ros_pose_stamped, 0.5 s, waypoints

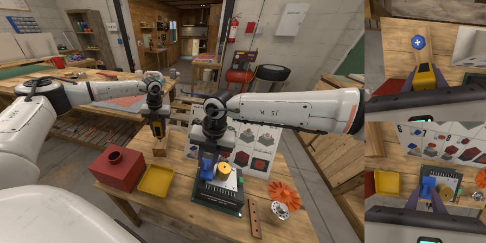R 424 87 164, 0 0 -100, 20 -98 0, 35. L 504 372 131, 0 0 -100, 42 -91 0, 42. Base. Camera 146 41 576, 70 38 -61, 47 -88 0
right_pose: {position: {x: 0.4240, y: 0.0875, z: 0.1643}, orientation: {x: 0.995, y: 0.098, z: -0.002, w: 0.000}}
right_gripper: {position: 0.0345}
left_pose: {position: {x: 0.5036, y: 0.3719, z: 0.1314}, orientation: {x: -0.976, y: -0.216, z: 0.000, w: 0.002}}
left_gripper: {position: 0.0419}
base: {forward: 0.0000, left: 0.0000, turn_left: 0.000}

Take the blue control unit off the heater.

right_pose: {position: {x: 0.4240, y: 0.0880, z: 0.1614}, orientation: {x: 0.995, y: 0.099, z: 0.000, w: 0.001}}
right_gripper: {position: 0.0000}
left_pose: {position: {x: 0.5038, y: 0.3712, z: 0.1312}, orientation: {x: -0.976, y: -0.216, z: -0.001, w: -0.001}}
left_gripper: {position: 0.0319}
